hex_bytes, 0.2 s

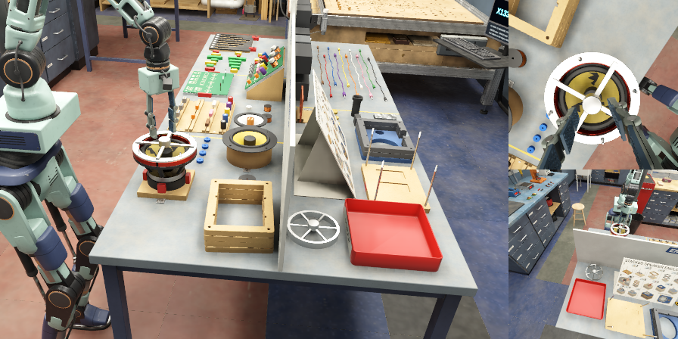R -240 627 1229, 1 100 0, -75 1 -66, 52. Base. Camera 831, 2 53 85, 100 -4 0

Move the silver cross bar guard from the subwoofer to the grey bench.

80C7E18DF800800800A03800800800
